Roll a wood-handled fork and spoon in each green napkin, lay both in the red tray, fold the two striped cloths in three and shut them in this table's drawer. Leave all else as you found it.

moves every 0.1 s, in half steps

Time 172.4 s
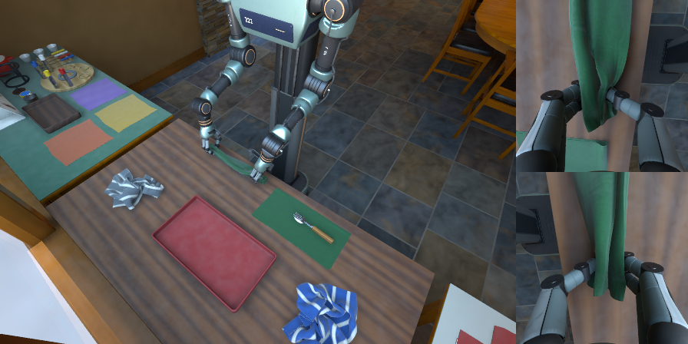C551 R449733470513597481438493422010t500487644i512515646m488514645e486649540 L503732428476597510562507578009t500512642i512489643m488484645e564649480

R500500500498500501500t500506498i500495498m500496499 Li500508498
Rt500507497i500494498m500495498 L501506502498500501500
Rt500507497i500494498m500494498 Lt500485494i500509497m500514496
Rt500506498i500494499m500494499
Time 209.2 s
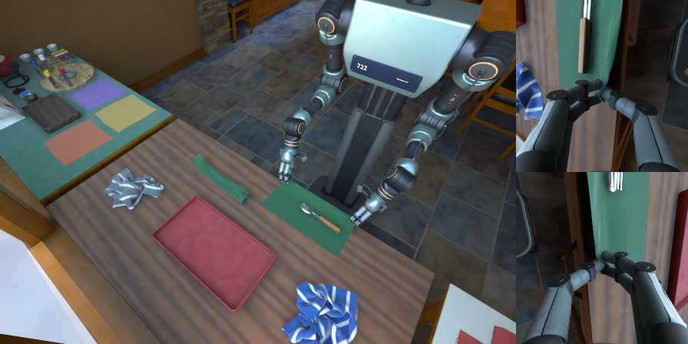C551 R533727419490585449445452431000t500495643i512507646m488507646e589666511 L596727369452585479555548569000t500506643i512493645m488494645e672666445

R489486486525500480500 L490486485525500480500
R486488485525500480500 L486488483525500480500m500506498
R486488485524500482500 L488490484522500480500
R490492490516500488500 L493492491515500486500
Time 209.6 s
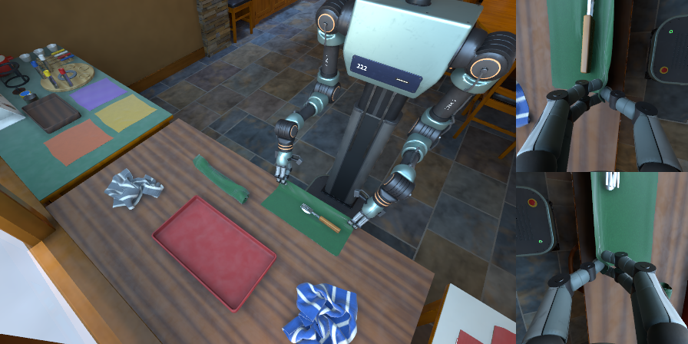C551 R530725416502593464440472425000t500495644i512507646m488507646e580669500 L594725365465593494560528575000t500506643i512493645m488494645e663669434

hold
R502498503 L502498503
hold
hold
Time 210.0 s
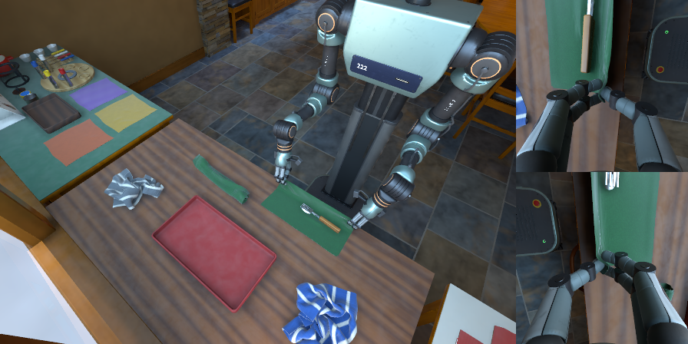C551 R530725416503594465440474424000t500495644i512507646m488507646e578670498 L594724366466594495560526575000t500506643i512493645m488494645e662669432

hold
L499500498
hold
hold
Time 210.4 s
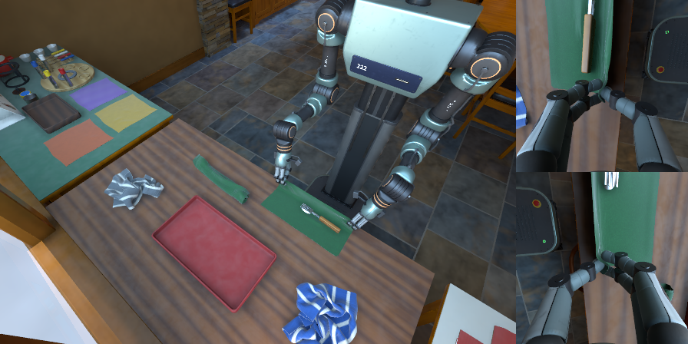C551 R530725416503594465440474424000t500495644i512507646m488507646e578670498 L594725365466594495560526575000t500506643i512493645m488494645e662670432

hold
R495496494510500490500 L495496494511500491500
R489496486519500482500 L488496484520500484500
R483496478525500480500 L483496478525500480500
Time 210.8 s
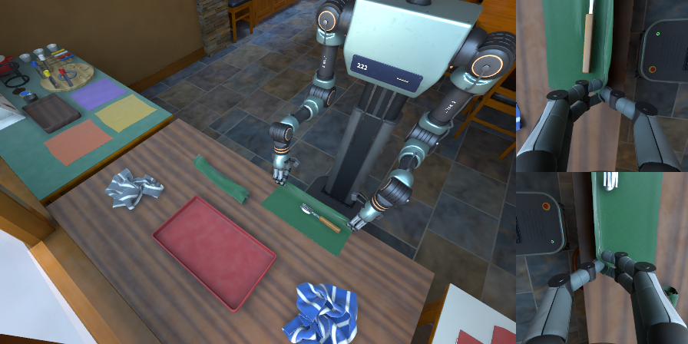C551 R529724414510596473438485423000t500495644i512507646m488507646e574670493 L592724364472596504562515577000t500506643i512493645m488494645e658670426

R484498480527500479500 L484498480527500479500
R485496481525500480500 L485498481527500479500
R485496484525500480500 L486496483527500479500
R484500482525500480500 L486500483525500480500
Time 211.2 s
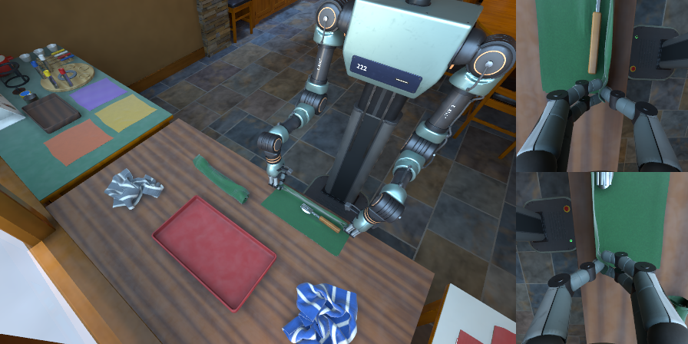C551 R526724410524597491438509422000t500495644i512507646m488507646e562669480 L589724360487597522562491578000t500506643i512493645m488494645e648668411

R484504480525500480500 L485504481525500480500
R485508481525500480500 L485508481524500482500
R486508483524500482500 L485508481522500483500
R490508487517500486500 L489508486517500486500
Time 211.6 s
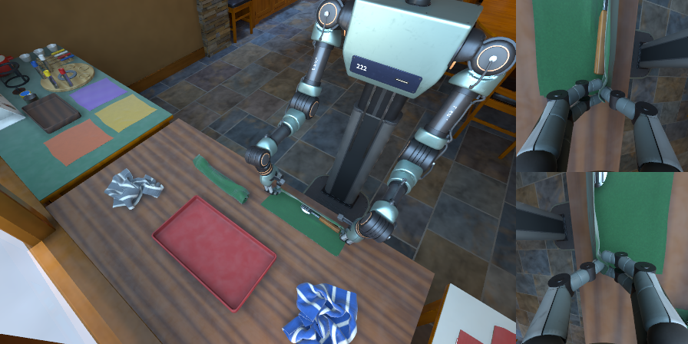C551 R523726407536593506440528425000t500495644i512507646m488507646e550663467 L586726356498593537560472575000t500506643i512493645m488494645e638663397

R493508491511500491500 L493508491511500491500
R495506494508500494500 L495508494508500494500
R495506494506500495500 L495506494506500495500
R495508494506500495500 L497506492506500495500
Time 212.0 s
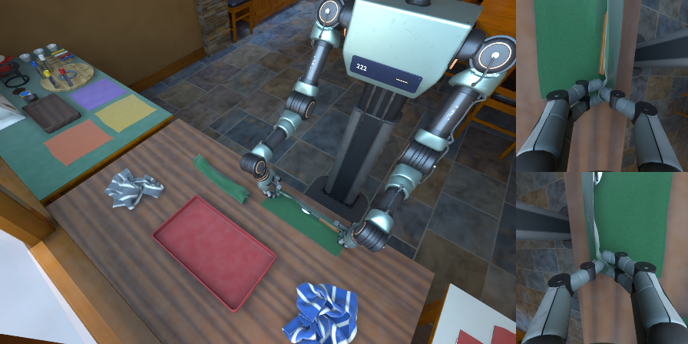C551 R522728405542590513442538428000t500495644i512507646m488507646e545659460 L585728354503590544558463572000t500506643i512493645m488494645e633658389

R495508494506500495500 L498506494506500495500
R496506495505500496500 L496508495506500495500
R499506498505500496500 L498508497505500496500
R497506500503500498500 L499506498502500496500
